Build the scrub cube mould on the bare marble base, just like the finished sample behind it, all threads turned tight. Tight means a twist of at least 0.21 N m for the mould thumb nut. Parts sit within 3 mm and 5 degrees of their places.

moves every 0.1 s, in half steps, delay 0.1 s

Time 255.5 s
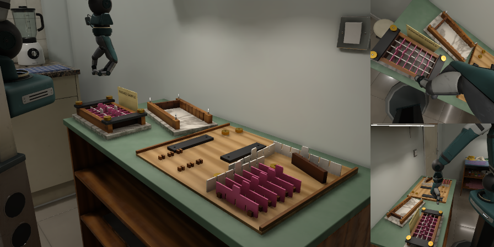C520 R417556534444579474572562532000t557550614i519542617m505540610e383438486

B479500498
B467500499
B455500499
B446500499
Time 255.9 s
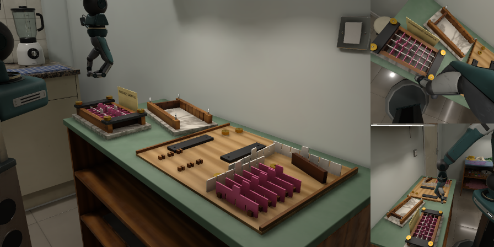C520 R413556522444579474572562532000t557550614i519542617m505540610e379438474

B439500500
B435500500
B433500500
B433500500
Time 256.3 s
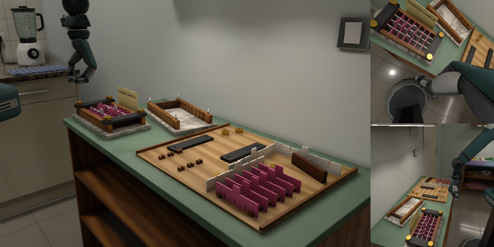C520 R404556497444579474572562532000t557550614i519542617m505540610e370438450

B436500500
B443500500
B451500500
B460500501
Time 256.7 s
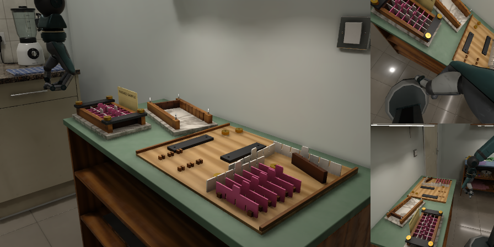C520 R396556474444579474572561532000t557550614i519542617m505540610e362438427

B471500500
B484500500
B495500497
B500500488
